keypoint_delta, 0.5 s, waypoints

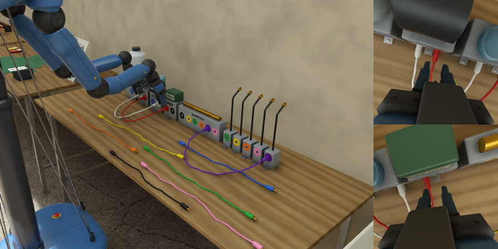R -126 720 1803, 28 94 21, 58 1 -82, 28. L -276 720 1974, 24 94 25, 72 0 -70, 28. Base. Camera 822, 0 43 90, 100 0 0

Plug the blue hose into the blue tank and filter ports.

R550483395548497466500496449 L501483433471496555446496506 B500500500
